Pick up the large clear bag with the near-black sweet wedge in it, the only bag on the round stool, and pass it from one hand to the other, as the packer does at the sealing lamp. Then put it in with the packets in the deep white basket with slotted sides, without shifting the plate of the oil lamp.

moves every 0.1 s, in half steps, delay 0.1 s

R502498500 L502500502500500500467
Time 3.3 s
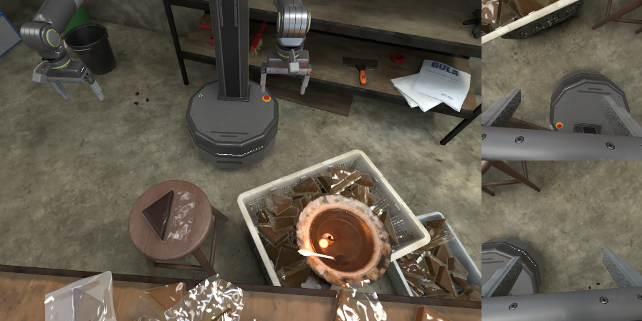C558 R367655410500600500400500507110e381587480 L531644402500600500400500507110e534598475

R510494489498500500500 L501490492492504501500
R524486473494500501500 L500476476482510501500
R539478455490498502500 L500460462470518499500
R551472443488498500500 L500448449462522500500
R557468434488500500500 L498442443458526500500
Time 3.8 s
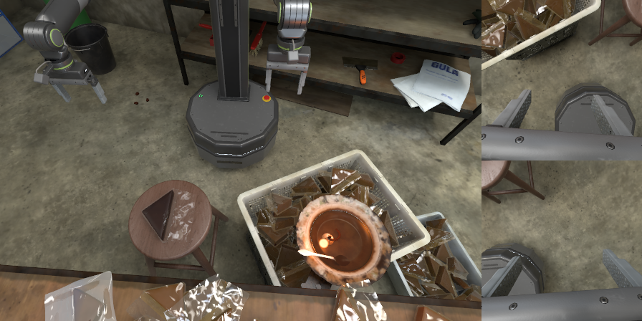C558 R373652402500600495400500506110e384588478 L530637396499599483402502517077e533598476

R557470432488500502500 L497438441456528497500
R555468431486500502500 L495436443456528497500
R555468431486500500500 L492434444456528495500
R555468431486500500500 L490432444456530493500
R553468431486502502500 L488432444458530494500
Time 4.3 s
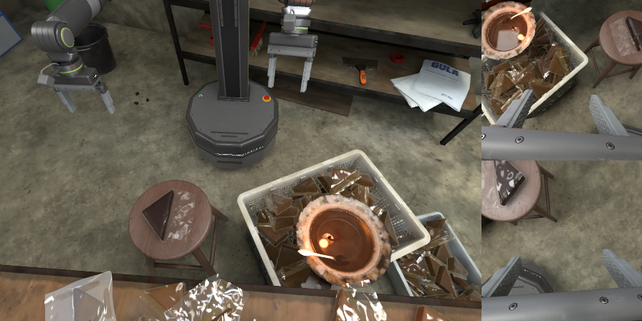C558 R388644383499598482400500507110e394591467 L528620379492584446410517539077e534598478

R553468431486502502500 L488430446458530494500
R555466433486502502500 L485430449459528492500
R555466433484500502500 L483430451459528492500
R555466433484500500500 L481428451457528491500
R554466435486502500500 L481426453457528491500
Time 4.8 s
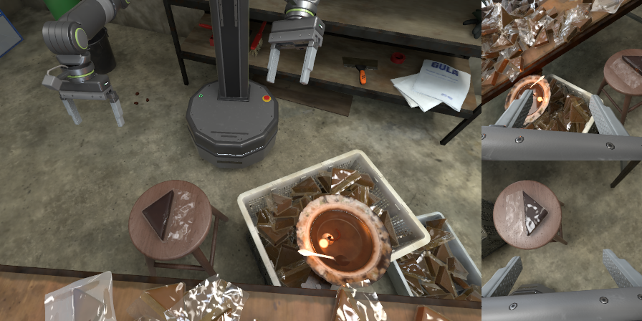C558 R403635363498595468400500508110e406591455 L524600364479558421425543551077e538598475

R555466433486500502500 L481426453457528491500
R557466434486500502500 L483424451455526491500
R558466436486500502500 L487422450455522493500
R551468445488498502500 L492428456458518494500
R541474456488498500500 L495440465466516495500
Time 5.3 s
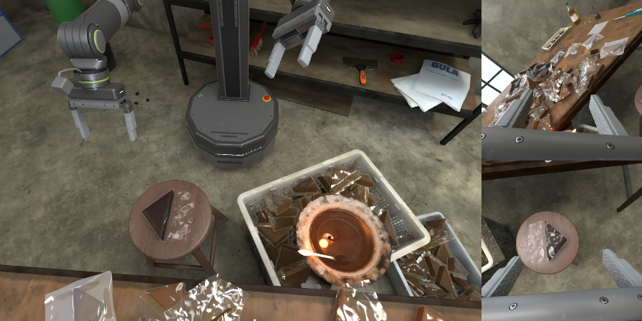C558 R419626345496590456400500508110e418588443 L519580350462524411442569544077e548598466

R526484474 L495462479478510497500
R511492494 L497484493490504499500
R502496502498500500500 L498494502
hold
hold
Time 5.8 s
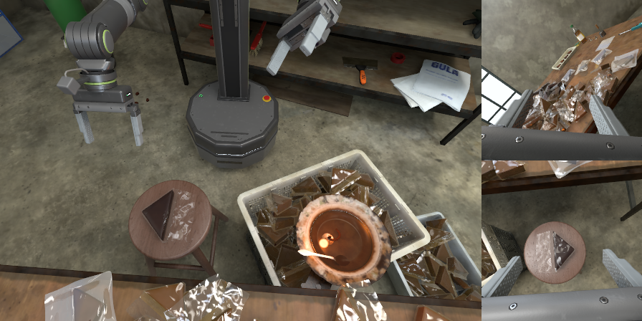C558 R424624340497588452400500507110e423586439 L519573345457513411446576537077e553597460

hold
hold
R498498502
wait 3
R500500502 L500502502
R500506502e501506496 L500508502e501508496
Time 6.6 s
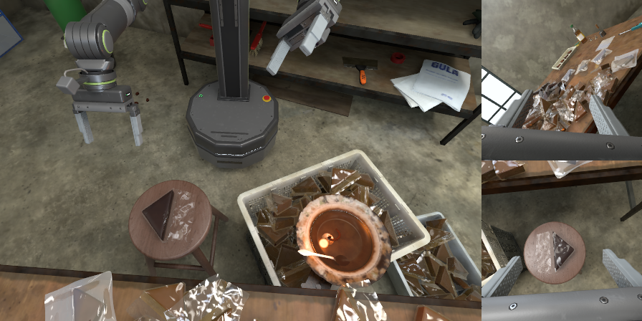C558 R424624340497588452400500507110e423586439 L519573345457513411446576537077e553597460

R499514504e501516496 L500514502e501518496
R499522504e501524496 L500522502e501526496
R500530502e501530496 L500528502e501532496
R500538502e501536494 L500538502e501538496
R500544502e501538496 L500544502e500540498
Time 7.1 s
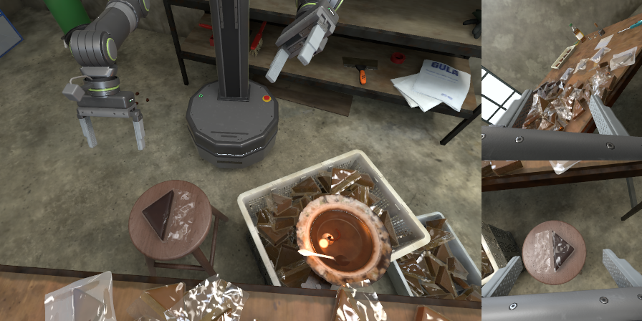C558 R423629340497588452400500507110e423592439 L519579345457513411446576537077e553602460

R500550502e501538496 L500550502e498540502
R500544502e501538496 L500544502e498540500
R500540502e501538496 L500540502e500540498
R500538502e501538496 L500538502e501540496
R500538502e501538496 L500540502e501540496
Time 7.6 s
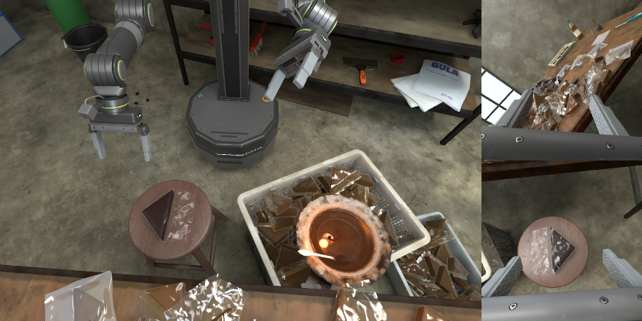C558 R423642340497588452400500507110e423603439 L519591345457513411446576537077e552613461

R500536502e501538496 L499536504e501540496
R500538502e501538496 L499536504e501540496
R500540502e501538496 L500540502e501540496
R500538502e501538496 L500538502e501540496
R500538502e501538496 L500538502e501540496
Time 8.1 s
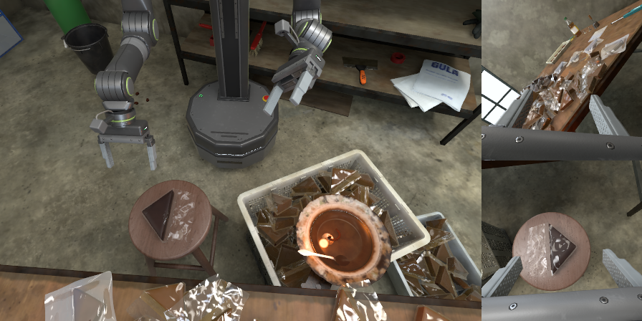C558 R424653340497588452400500507110e423614439 L519603345457513411446576537077e552625461

R500538502e501538496 L500538502e501540496
R500536502e501538496 L500536502e501540496
R500538502e501538496 L500538502e501540496
R500538502e501538496 L500538502e501540496
R500540502e501538496 L500540502e498540498
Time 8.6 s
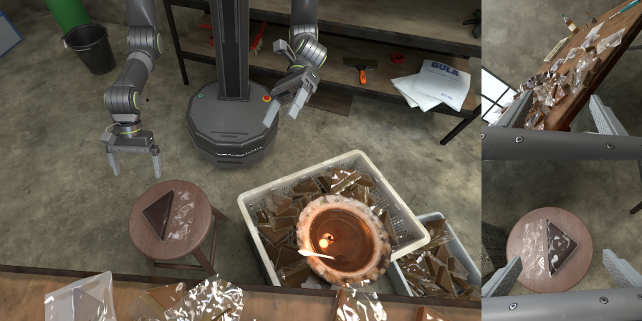C558 R424665340497588452400500507110e423626439 L519614345457513411446576537077e552636461

R500538502e501538496 L500538502e501540496
R500538502e501538496 L500538502e501540496
R500538502e501538496 L500538502e501540496
R500540502e501538496 L500540502e498540498
R500538502e501538496 L500538502e499540496
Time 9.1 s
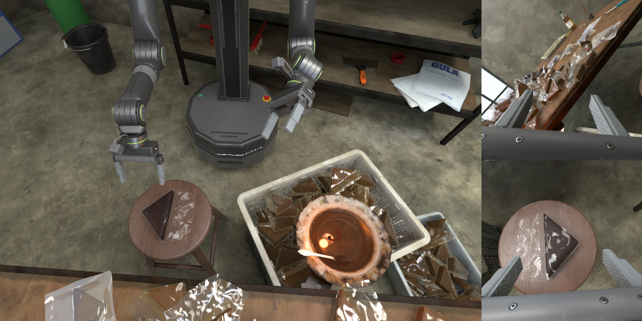C558 R424676340497588452400500507110e423637439 L519625346457513411446576537077e552647461

R500536502e501538496 L500536502e501540496
R500536500e501538496 L500536502e501540496
R500540500e501538496 L500540500e498540498
R500538502e501538496 L500538500e499540496
R500538502e501538496 L500538502e501540496
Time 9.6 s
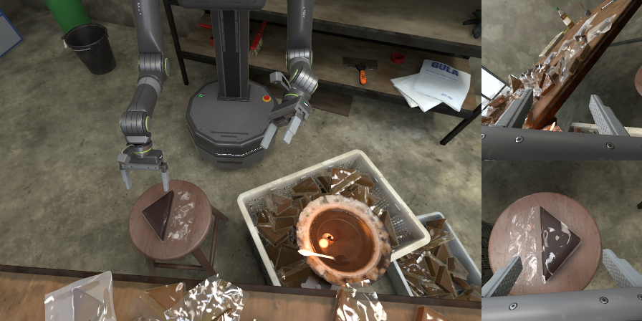C558 R424687340497588452400500507110e423648439 L519637345457513411446576537077e552659461

R500536502e501538496 L500536502e500540498
R500534502e501538496 L500534502e501538496
R500526502e499536494 L500526502e501538492
R500518500e499526494 L500518502e501528492
R500508500e501512496 L500510502e501514496
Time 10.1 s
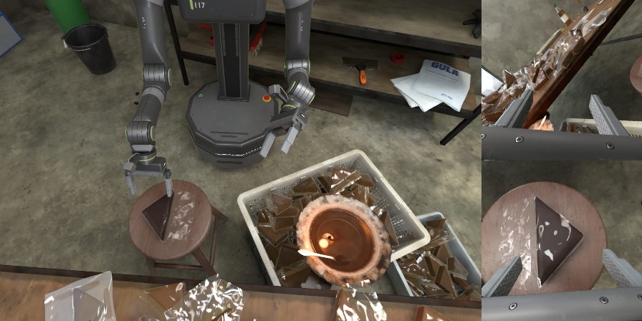C558 R424697340497588452400500507110e423659439 L519647346457513411446576537077e553670460

hold
hold
hold
hold
hold
R500514484
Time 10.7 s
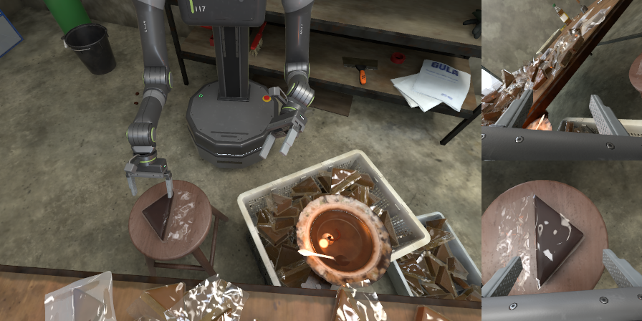C558 R424698340497588452400500507110e423661439 L519648346457513411446576537077e553671460

R501530466
R500540449
R501546441
R502546450
R501540468
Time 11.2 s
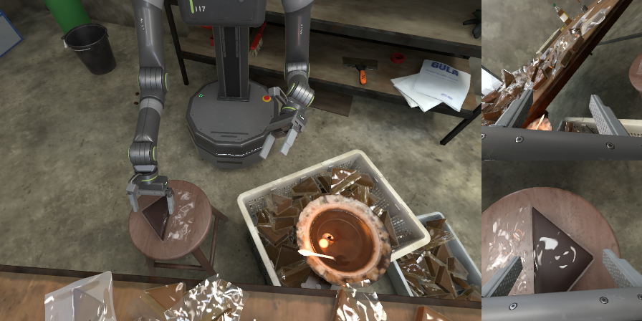C558 R424709328497588452400500507110e422654429 L519648345457513411446576537077e553671460

R500530486 L500498502
R498524498
R497528506502500502500
R495524505
hold
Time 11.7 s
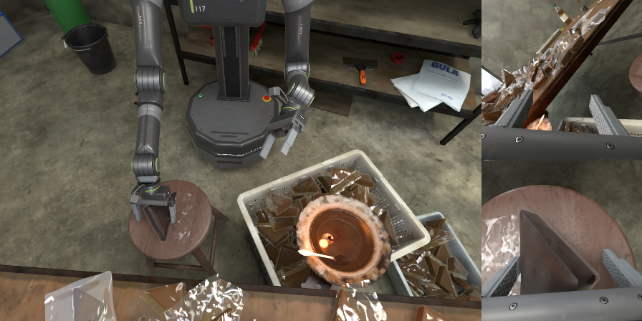C558 R424716324497588452400501507110e423648421 L519648346457513411446576537077e553671460

R497510506
hold
hold
R497510506502500502478
hold
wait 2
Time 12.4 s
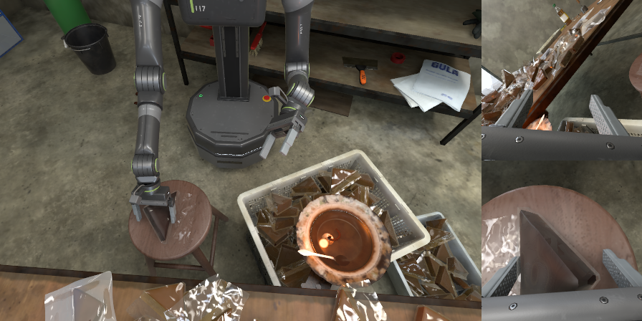C558 R424716324498588452400502507110e423648421 L519648346457513411446576537077e553671460

hold
hold
hold
hold
R493502507501500504490
R493490507501500504490
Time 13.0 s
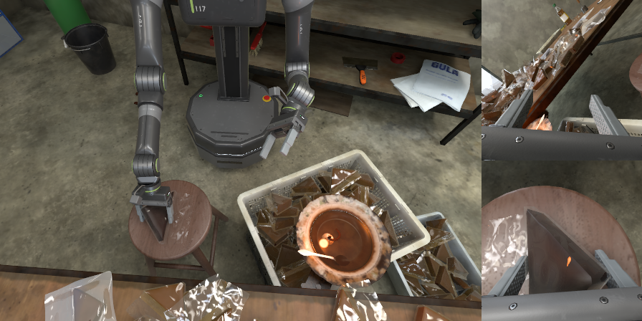C558 R425716324498587452400502507089e423648421 L519648346457513411446576537077e553671460

R495478505502500502490
R500468502500500502490
R500472502500500502490
R500486502500500502460
R500496502500500500460
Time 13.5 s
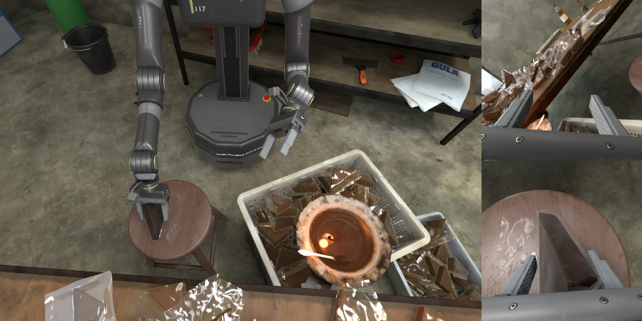C558 R424711325497588452400500507067e423650423 L519648346457513411446576537077e553671460

R499500504500500500460
R497500504500500500460
hold
hold
R502476502
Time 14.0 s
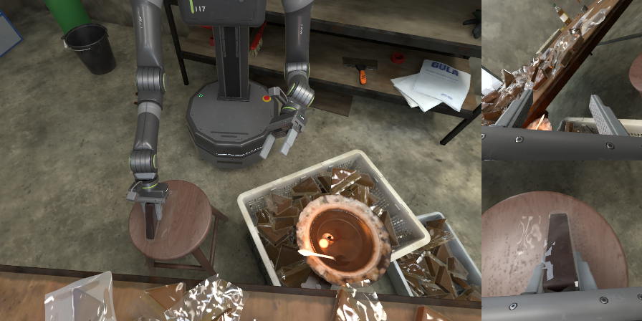C558 R424711325497588452400500507028e423650423 L519648346457513411446576537077e553671460

R502452502
R502428498
R502414498500502500500
R513406492500506500500
R529408484498510498500
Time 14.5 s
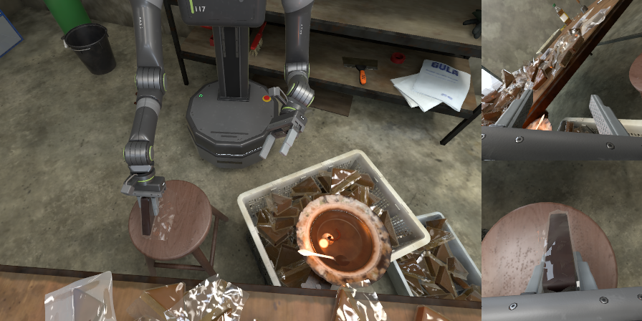C558 R424697325496588453400500508028e422651424 L519648345457513411446576537077e553671460

R549412473499514496500
R566418467499518494500
R577426469497520491500
R587434475496518487500
R592440480496516485500
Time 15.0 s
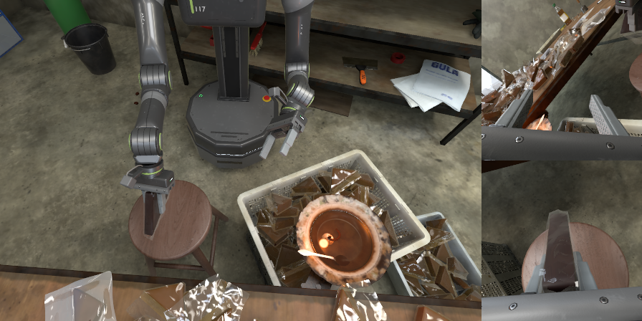C558 R439675317494588452403505522028e431641415 L519648345457513411446576537077e553671460

R597444484497514481500
R603452487497510477500
R606460492498506471500
R609468498499504465500
R613474501500502462500
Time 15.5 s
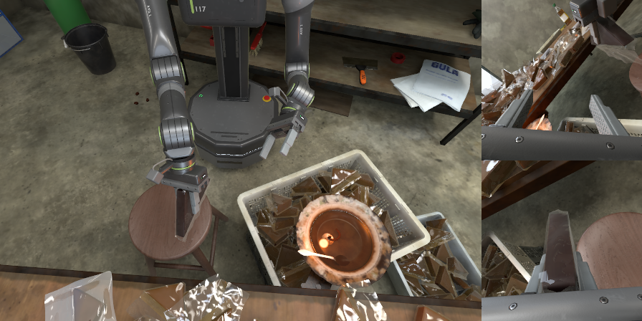C558 R467662313505587451409524533028e444629409 L519648345457513411446576537077e553671460

R615480505501500456500
R610486508504498450500
R598486509504500446500
R584486509504500446500
R564488508503500454500
